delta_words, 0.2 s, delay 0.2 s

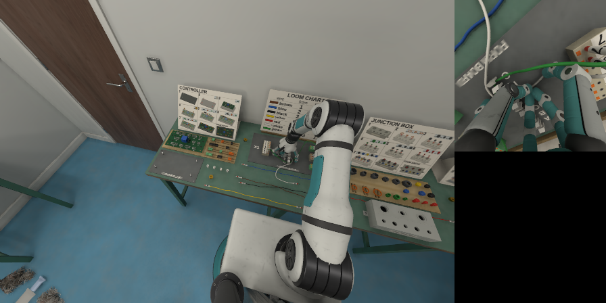R 355 889 566, -1 100 1, 25 -1 97, 2, tips 0 -8 146, 44 -15 146, 7 6 147, -7 7 147, -83 -27 147. Base. Camera 1760, 0 83 55, 100 0 0

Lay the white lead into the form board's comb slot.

R left 15 down 2 away 3 tipaway 0 close 2t500500500i503499501m499501500r502500499l500500500 B500500500
